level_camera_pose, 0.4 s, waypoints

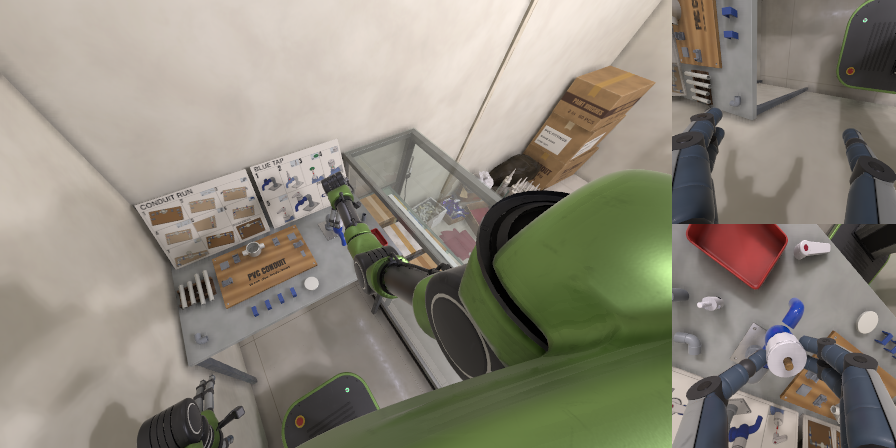R 9 834 634, -6 98 -16, -34 -17 -92, 32, tips 0 -25 144, 12 24 146, -12 24 146. L -295 789 3, -21 90 38, 43 43 -79, 126, tips 0 75 145, 12 -74 147, -12 -74 147. Camera 983, 0 80 60, 100 0 0
R502709409494598484466483408032t500500500i500500500m500500500 L426697251479590538543543421126t500500500i500500500m500500500

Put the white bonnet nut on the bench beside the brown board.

R502707409494599484466483408017t500527489i500477492m500478493
